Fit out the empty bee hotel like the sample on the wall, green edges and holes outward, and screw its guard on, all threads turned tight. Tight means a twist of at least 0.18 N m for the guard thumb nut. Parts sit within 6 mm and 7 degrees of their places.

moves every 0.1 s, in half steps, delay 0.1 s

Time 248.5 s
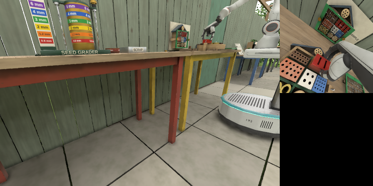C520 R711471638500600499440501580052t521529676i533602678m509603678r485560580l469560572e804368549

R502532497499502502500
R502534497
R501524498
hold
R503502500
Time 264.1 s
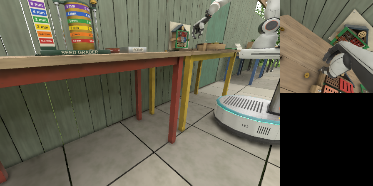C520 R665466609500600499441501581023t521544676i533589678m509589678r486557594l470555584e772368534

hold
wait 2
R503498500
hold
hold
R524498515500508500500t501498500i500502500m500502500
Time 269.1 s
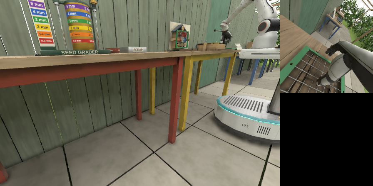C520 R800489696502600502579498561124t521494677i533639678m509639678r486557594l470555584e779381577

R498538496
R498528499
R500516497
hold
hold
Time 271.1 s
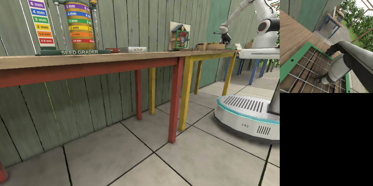C520 R799496695503600502579497561107t522504677i533632678m509632678r486557589l470556580e778383579

R480418483502490501500r500501496l500501497
R464408472500482500500m500485499r499501496l500501497
R444416458498476499500
R432434447497470500500r499501496l500501497
R421452442497464500500
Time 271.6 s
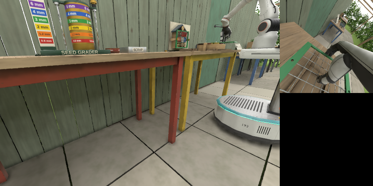C520 R790476689503600503569496572107t522504677i533632678m509632678r486558583l470558575e777376566

R418466439498462499500
R415478437499462502500r500502498l500501499
R415484437499462502500
R416492438497462500500
R415496437497462500500r500502499
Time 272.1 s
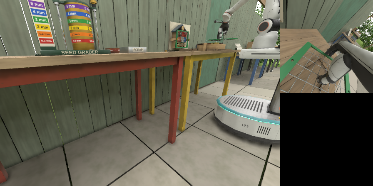C520 R767468673503600504540495591107t522504677i533632678m509632678r486560580l469559572e777369545

R416498438498462503500
R416498438498460503500
R416500438496462502500
R415500437497462500500
R416500438499462502500
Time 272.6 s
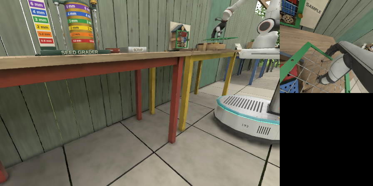C520 R745468656502600504505496600107t522504677i533632678m509632678r486561579l469559572e779368531

R416500438498462503500
R416500438496462502500
R413500439496460502500
R415500440498460503500
R416500438499462502500
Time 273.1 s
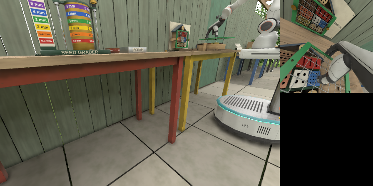C520 R722468640501600505469496595107t522504677i533632678m509632678r486561579l469559572e783368523

R419500441499464502500
R421504442496464502500
R435510454496470502500
R453512467498478503500
R476508483
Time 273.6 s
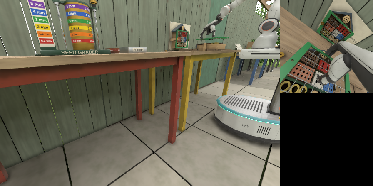C520 R702469626500600505442496581107t522504677i533632678m509632678r486561579l469559572e785368523

R492502494
R498500499t500528499
hold
hold
R503502500498498499500
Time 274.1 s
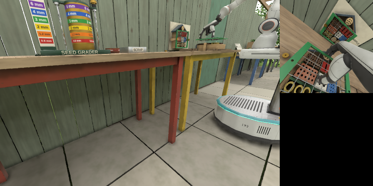C520 R700470625499600504440496580107t521504677i533631678m509632678r486561579l469559572e784368524

R503506500
R500506500
R500506500
R500504500
R501506498
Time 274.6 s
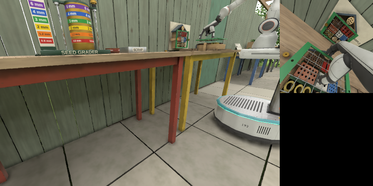C520 R700472625499600504439496579107t521504677i533631678m509632678r486561579l469559572e784368525

R501506498
R500508500
R502504501
R503504500499500502500
R503502500
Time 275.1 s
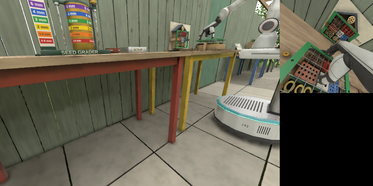C520 R700474625499600504439496579107t521504677i533632678m509632678r486561579l469559572e783368525

R502502501498500503500
hold
hold
hold
hold
R503500500
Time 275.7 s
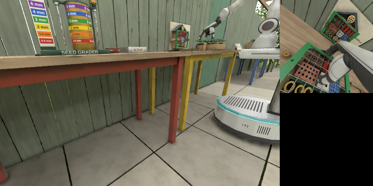C520 R700475625497600503439496579107t521504677i533631678m509632678r486561579l469559572e783368526

hold
R504500498
R503498500
hold
hold
R501504498
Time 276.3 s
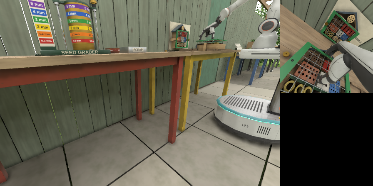C520 R700475625497600503440496580107t521504677i533632678m509632678r486561579l469559572e783368525

R501508498
R501512498
R501510498501500498500
hold
R501500498
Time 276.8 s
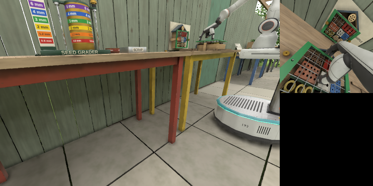C520 R700477625497600503440496580106t521504677i533632678m509632678r486561579l469559572e782368526

hold
hold
R502500501t501514501i500492501m500492500
Rt499500500i500499500m500499500
Rt500499500i500501500m500501500
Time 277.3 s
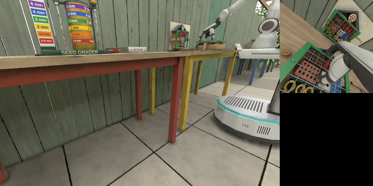C520 R700477625498600503440496580107t521504677i533632678m509632678r486561579l469559572e782368526

Rt500499500i500502500m500502500
Rt500499500i500502500m500502500
Rt500498500i500503500m500503500
Rt500497500m500503500
R501498498t500496500i500501500m500501500r500499502l500499502
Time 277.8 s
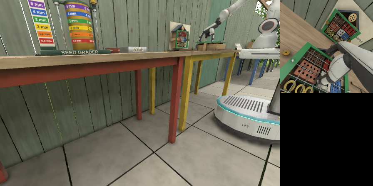C520 R700477625498600503440496580113t521501677i533635678m509635678r486561579l469559572e782368527

R501492498r500498506l501497504
R501480498t500499500r500495507l502496506
R502470501r500498508l501498507
R502470501
R501482498r500500506l500500503
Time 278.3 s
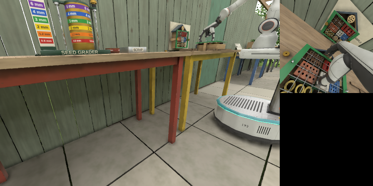C520 R700475624498600503440496580118t521497677i533636678m509636678r486557586l470556578e783368525

R500490500r500500503l501500503
Rr500500503
Rr500500502l501500503
hold
Rl500500501
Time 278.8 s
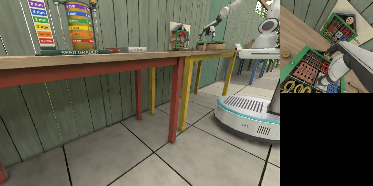C520 R700471625498600503440496580118t521497677i533636678m509636678r486557593l470556584e784368524

hold
hold
hold
R496486495500490500500t500505500i500495500m500495500
R489472487500480500500t500511500i500489500m500489500
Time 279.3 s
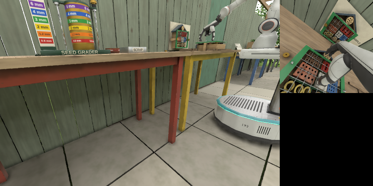C520 R700471624498600503439496579117t521497677i533636678m509636678r486557594l470555585e784368524

R484472484500474500500t500512500i500488500m500488500
R479482481498468499500t500511500i500489500m500488500
R475488480498464499500t500511500i500488500m500488500
R476492478497462500500t500510500i500488500m500488500
R476496478497462500500t500510500i500488500m500488500
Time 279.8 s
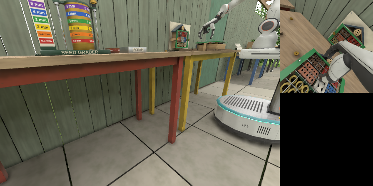C520 R695466620498600503421497561085t521513677i533619678m509619678r486557594l470555585e784368524

R476498478497462500500t500510500i500488500m500488500
R476498478497462500500t500509500i500488500m500487500
R476500478497464500500t500509500i500490500m500494500
R475500480499464502500t500510500m500494500
R476502478497464500500t500501499m500497499
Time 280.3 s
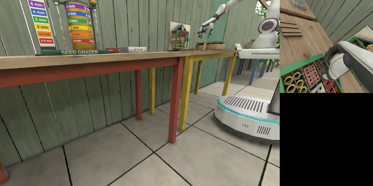C520 R688465614498600501404498527049t521529677i533599678m509601678r486557594l470555585e780368529

R476500478497464500500t501509498i500494499m500491498r500500497l500500498
R476500478497462500500t500503500i500499500m500499500r499500500l501500500
R476500478497462500500t500506499i500497499m500498499r500500499l500500499
R476500478498464499500t501513498i499494499m499495499r500501497l500501497
R478500479498464499500t500499500i500502500m500501500r500500501l500500501
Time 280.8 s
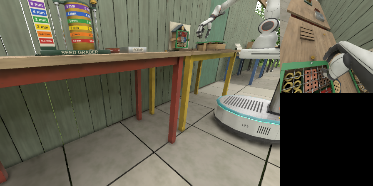C520 R681465608498600500400498492036t522537676i533594677m509595677r486557593l470555584e774368537

R476500478498462499500
R478502479497464500500t499492502
R476500478497464500500m500502501
R478500479498464499500
R476500478498464499500
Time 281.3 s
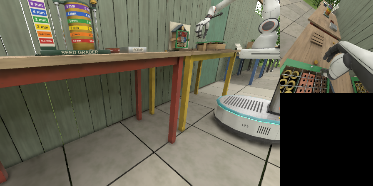C520 R675465603498600500408498461040t521535676i533597678m509597677r486557594l470555585e767370545

R476500478498464499500
R478500479500464500500
R478508479500464500500
R478522479498466499500
R483548483498472499500
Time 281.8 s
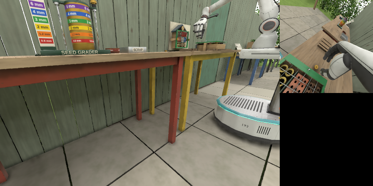C520 R667467597499600500429499430040t521535677i533597678m509597678r486557594l470555585e758374552

R488570486498480499500
R495578494500490500500
R500574497499496502500
R503562500
R503546500
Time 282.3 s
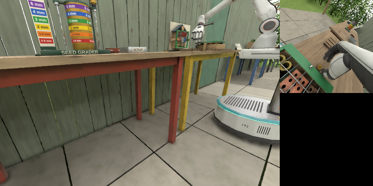C520 R665485594500600499439499421040t521536677i533597678m509597678r486557594l470555585e749379559

R503526500502500501500t500499500
hold
Rt501497500
hold
R505502503t501496501
R507514505499502502500t501495501
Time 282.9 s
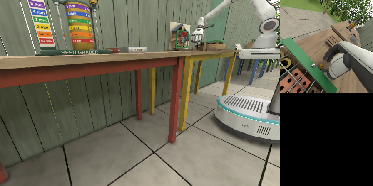C520 R664490594500600500439500420037t521538676i533597678m509597678r486557594l470555585e747380561

R510528507498504503500
R511534505t501494501
R513534506t502492501
R511522505t502492501
hold
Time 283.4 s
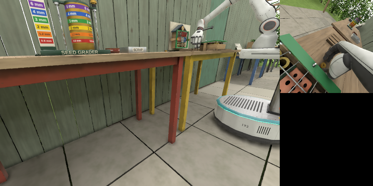C520 R664495594502600501438502421039t520537677i533597678m509597678r486557594l470555585e746381561

Rt503494500
R511514505t503495500
R511510505
R511496505
R511478505
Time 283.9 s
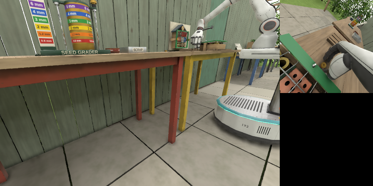C520 R664496594503600502439504421040t521535677i533597678m509597678r486557594l470555585e746381561

R510466507t503495500
R510464507
R508478506
hold
R508496503
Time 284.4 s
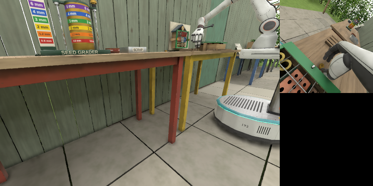C520 R665490594500600500439500421039t522536676i533597678m509597678r486557594l470555585e748380560

hold
Rt501494501
R507498505499502502500
hold
hold
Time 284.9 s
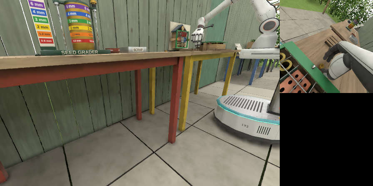C520 R665490595500600499439500421041t522535677i533597678m509597678r486557594l470555585e748380561

R506514502
R506532502499500504500t501496501
R507538500
R508532503t501497500
R509520504
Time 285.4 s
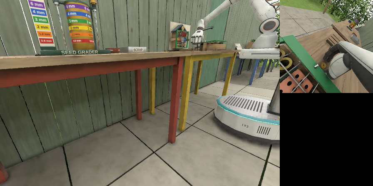C520 R664495594500600500439500421042t521533677i533597678m509597678r486557594l470555585e746381562

hold
Rt502499500
hold
hold
hold
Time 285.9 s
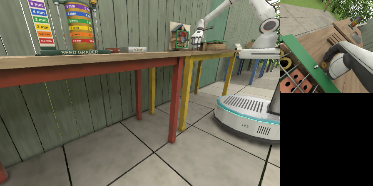C520 R664496594502600502439503421040t521536677i533597678m509597678r486557594l470555585e746381561

hold
hold
hold
R511490505
R511472505
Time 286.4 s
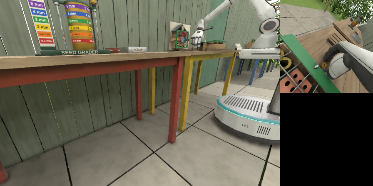C520 R664496594502600502439503421039t521537677i533597678m509597678r486557594l470555585e745381561

R508462506t503495500
R507466505
R507478505
Rt501495501
Rt500495501
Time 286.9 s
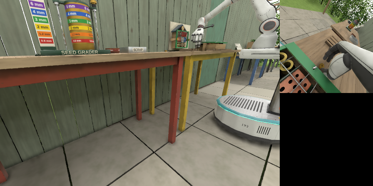C520 R665490595500600500439499421039t523536676i533597678m509597678r486557594l470555585e748380560

R506496502
R506498502
R504512501
R504528501t500498500
R504534501
